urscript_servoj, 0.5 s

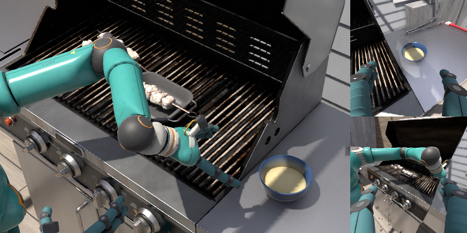R joints 46 50 26 140 112 -70 72, 344 -122 241, 21 97 -15, 96 -17 22, 126, tips 0 -75 146, 12 74 147, -12 74 147. L joints 117 43 -70 100 -131 102 -5, 623 69 154, 75 25 -61, 23 -97 -11, 126, tips 0 75 145, 12 -74 147, -12 -74 147. Torso joints 417. Camera 500 -792 1078, 2 73 -68, 100 -6 -4
servoj([0.7996, 0.8664, 0.4565, 2.4364, 1.9572, -1.2244, 1.2617]) # right
rq_move(0) # right
set_thumb([0.000, -0.075, 0.146]) # right
set_index([0.012, 0.074, 0.147]) # right
set_middle([-0.012, 0.074, 0.147]) # right
servoj([2.0401, 0.7526, -1.2280, 1.7471, -2.2887, 1.7870, -0.0787]) # left
rq_move(0) # left
set_thumb([0.000, 0.075, 0.145]) # left
set_index([0.012, -0.074, 0.147]) # left
set_middle([-0.012, -0.074, 0.147]) # left
set_torso([0.417])

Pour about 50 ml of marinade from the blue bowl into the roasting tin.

servoj([0.7949, 0.8631, 0.4561, 2.4369, 1.9566, -1.2251, 1.2584]) # right
servoj([2.0719, 0.3972, -1.3955, 1.1404, -2.4227, 1.6724, 0.0768]) # left
set_torso([0.418])
